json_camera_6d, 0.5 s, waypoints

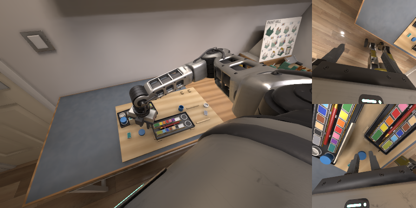R -56 107 524, 1 64 77, 95 25 -21, 28. L -394 161 143, 0 64 77, 83 -43 36, 110. Base. Head -34 50. Camera 534, 0 -64 -77
{"right": {"position": [-0.056, 0.107, 0.524], "rotation": [0.324, -0.728, 0.604, 0.946, 0.245, -0.212], "gripper": 0.028}, "left": {"position": [-0.394, 0.161, 0.143], "rotation": [-0.564, -0.633, 0.530, 0.826, -0.431, 0.363], "gripper": 0.110}, "base": [0.000, 0.000, 0.000], "head": [-0.598, 0.872]}

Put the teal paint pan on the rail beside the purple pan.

{"right": {"position": [-0.135, 0.127, 0.521], "rotation": [-0.123, -0.762, 0.635, 0.992, -0.092, 0.081], "gripper": 0.028}, "left": {"position": [-0.394, 0.161, 0.143], "rotation": [-0.564, -0.633, 0.530, 0.826, -0.432, 0.363], "gripper": 0.110}, "base": [0.000, 0.000, 0.000], "head": [-0.598, 0.872]}
